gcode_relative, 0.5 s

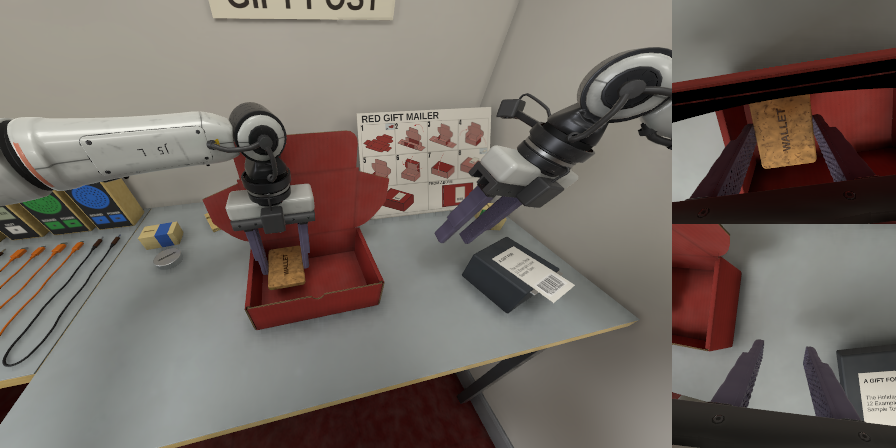R 424 -280 147, 19 25 -95, 7 -97 -24, 50. L 462 45 77, 0 1 -100, 6 -100 -1, 69. Base. Head -9 40. Camera 154 -13 432, 76 -11 -64, -15 -99 0

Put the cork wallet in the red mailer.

T2 G91 G1 X0.7 Y0.0 Z-53.9 A0.0 B0.1 C0.1 S84.2
